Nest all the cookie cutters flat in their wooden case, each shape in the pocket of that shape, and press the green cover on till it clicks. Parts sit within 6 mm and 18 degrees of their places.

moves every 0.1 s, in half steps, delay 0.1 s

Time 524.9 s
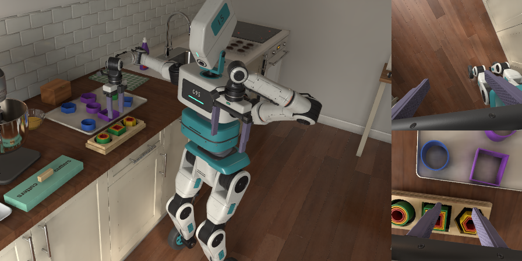C530 R416737682500600499549500587072e434684751 L542683542500600500433500574128e609649550

R472500607502504500500
R472500609500504500500e576478550
R472500609500504500500e574482542
R472500607500504502500e567484533
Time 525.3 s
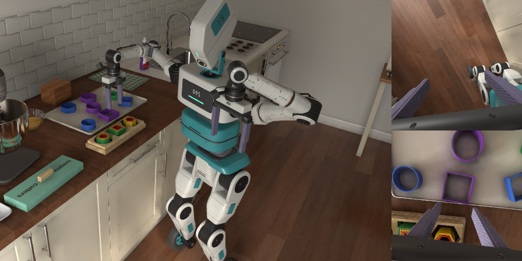C530 R410737706501600499551500586072e452678765 L542683542500600500433500574128e609649550

R474500608502504502500e556488524
R472500609502506500500e546494518
R472500609
R472502609502504500500
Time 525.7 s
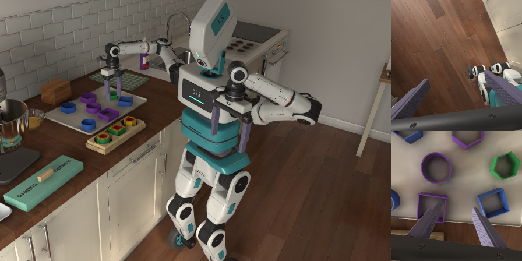C530 R404737730501600499554500584072e465675771 L542683542500600500433500574128e609649550

R474500606502504502500
R474502606502504502500
R472508607502504502500
R475518594
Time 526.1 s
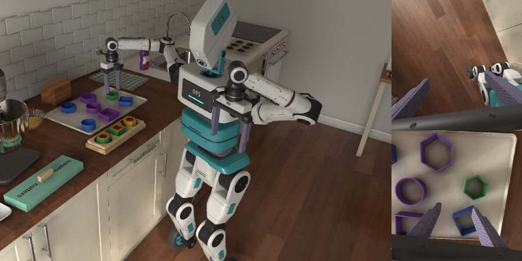C530 R398737753500600499556501583072e470673773 L542683542500600500433500574128e609649550

R481530570502502500500e492508499
R487532543e492510499
R491526519e498510500
R498516506e498502500
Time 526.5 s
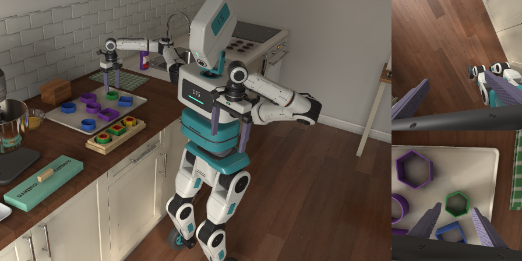C530 R395743767501600499557500582072e469675773 L542683542500600500433500574128e609649550

Re500498500
R500502498
hold
hold
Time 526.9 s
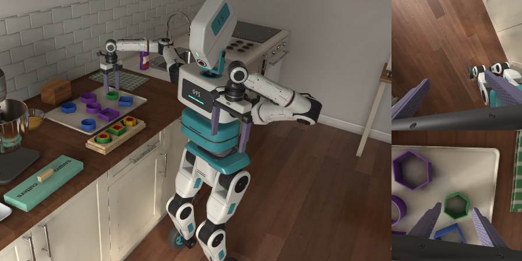C530 R395745767500600500557500582072e469675773 L542683542500600500433500574128e609649550

R500508500
R500518500
R500528500
R500532500
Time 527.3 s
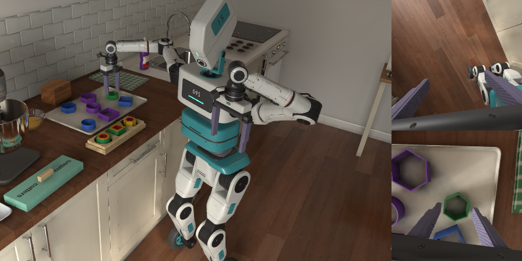C530 R395748767500600500557500582072e469675773 L542683542500600500433500574128e609649550

R502524498
R500514498
R500506500
hold
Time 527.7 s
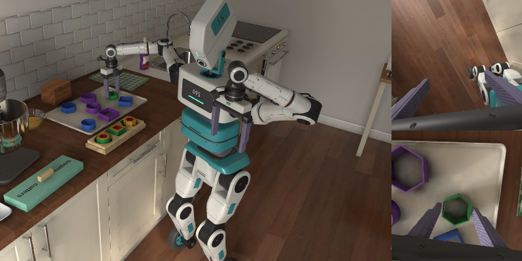C530 R395752767500600500557500582072e469676773 L542683542500600500433500574128e609649550

hold
R500500500500500500484
hold
hold
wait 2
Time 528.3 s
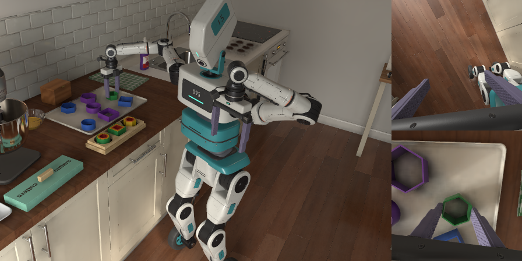C530 R395752767500600500557500582062e469676773 L542683542500600500433500574128e609649550

hold
R500492500
R500480500500500500491
R502462500
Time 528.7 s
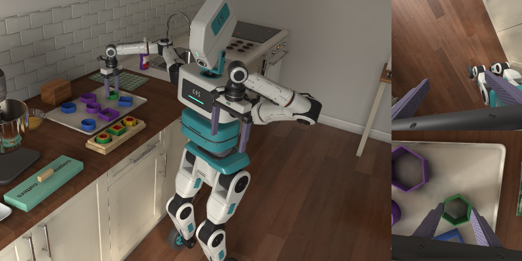C530 R395751767500600500557500582062e469676773 L542683542500600500433500574128e609649550

R504444496500498500500
R508434479500494500500
R520436454500488500500e512496503
R533450433500484500500
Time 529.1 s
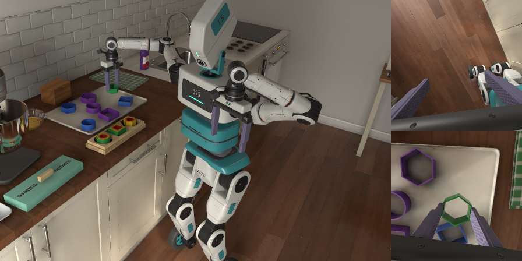C530 R396739764500600500555500584062e471674773 L542683542500600500433500574128e609649550

R540470419500482498500
R541488410500480498500
R541498408498480498500
R543500408498478498500
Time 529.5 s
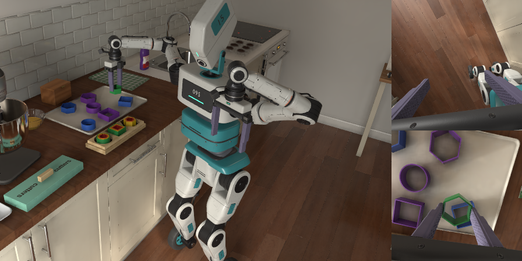C530 R404733746499600501542499591062e474673774 L542683542500600500433500574128e609649550

R545502408498478498500e490510499
R543502408498478498500
R541500407498478498500
R543500406498478498500
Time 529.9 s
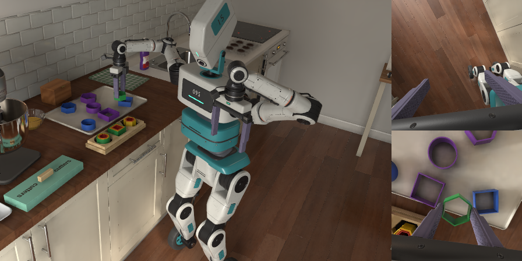C530 R414733726500600501527499596062e472674774 L542683542500600500433500574128e609649550

R543500408498478500500
R543502408498478500500e446514480
R543502408498480498500e434520473
R541502408500482498500
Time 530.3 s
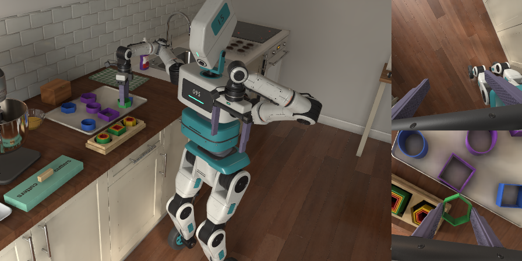C530 R423733706499600500510500599062e463675771 L542683542500600500433500574128e609649550

R541504410500482498500
R538510421498484498500
R529516438498488500500
R517520461498494500500
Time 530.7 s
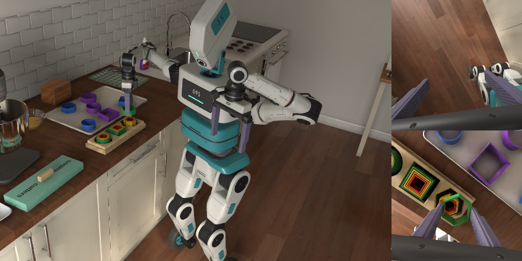C530 R432735688500600501498499600062e446679761 L542683542500600500433500574128e609649550

R509518483
R502512496
R500506500
hold
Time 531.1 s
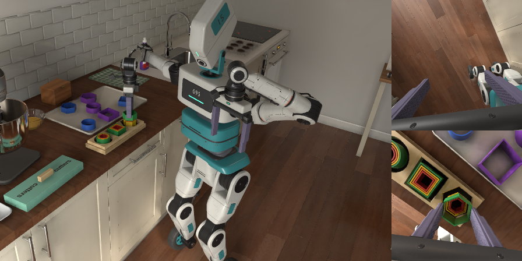C530 R433738684500600500497500600062e441681758 L542683542500600500433500574128e609649550

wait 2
R500502500
R500508500
R500510500
R500510500
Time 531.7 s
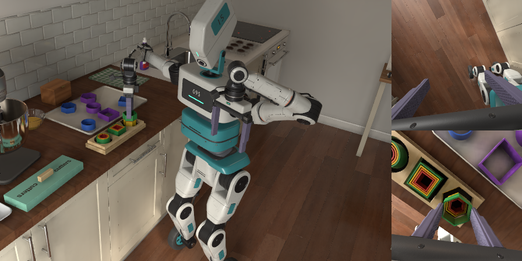C530 R433739684500600500497500600062e441681758 L542683542500600500433500574128e609649550

R500512500
R500512500
R500510500
R500510500
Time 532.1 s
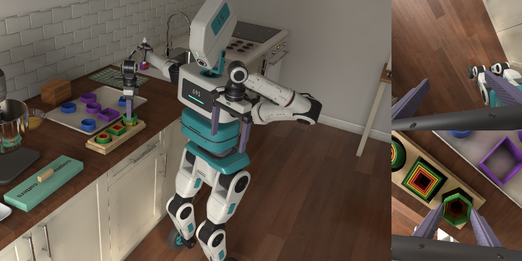C530 R433741684500600500497500600062e442680758 L542683542500600500433500574128e609649550

R500512500
R500512500
R500510500
R500510500
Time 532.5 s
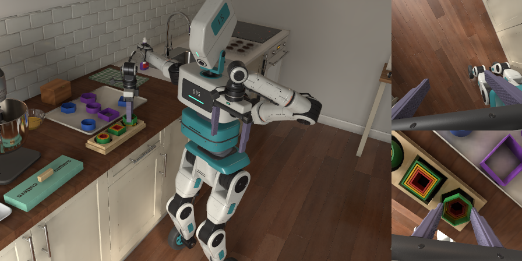C530 R433744684500600500497500600062e442680759 L542683542500600500433500574128e609649550

R500512500
R500512500
R500510500
R500510500
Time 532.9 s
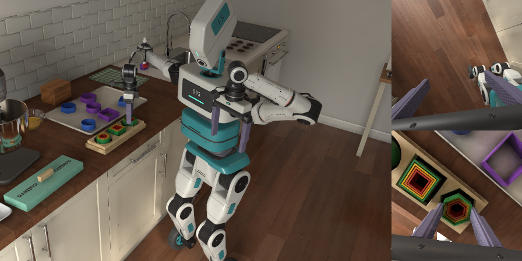C530 R433746684500600500497500600062e442680759 L542683542500600500433500574128e609649550

hold
R500502500
hold
hold
R500500500500500500519
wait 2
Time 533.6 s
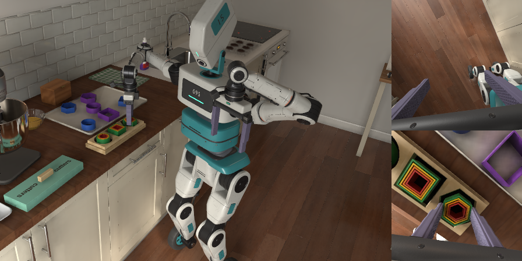C530 R433748684500600500497500600062e442680759 L542683542500600500433500574128e609649550

hold
hold
hold
R500494500
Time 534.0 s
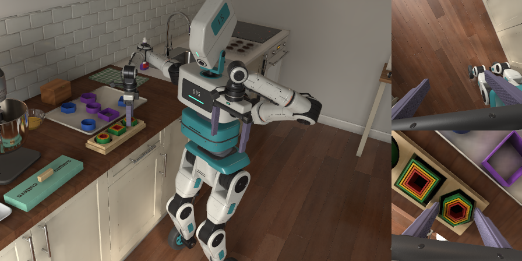C530 R433748684500600500497500600081e442680759 L542683542500600500433500574128e609649550

R500482500
R490470499
R474458496500504500500
R451458494500506500500
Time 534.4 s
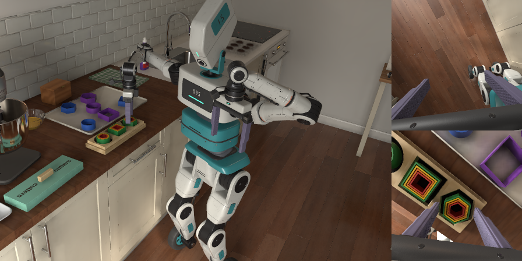C530 R432743684500600500497500600081e442680758 L542683542500600500433500574128e609649550

R427470490500508500500
R409484487500512500500
R403494488500514500500
R403500488502514500500
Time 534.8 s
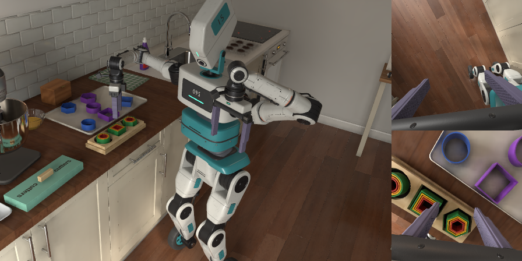C530 R415737682500600500505500600081e437682754 L542683542500600500433500574128e609649550

R401502488502512502500
R403506486500512502500
R405512487500512502500
R415520489500512504500
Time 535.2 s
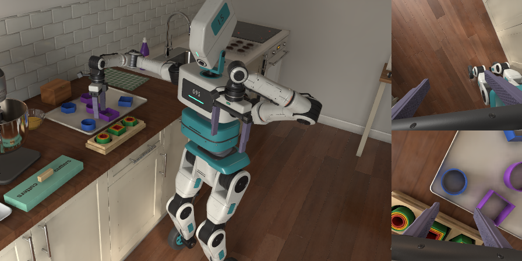C530 R394738679502600500514500599081e429686745 L542683542500600500433500574128e609649550

R435528493500508504500
R459532495500504504500
R482526497
R496516500500502502500
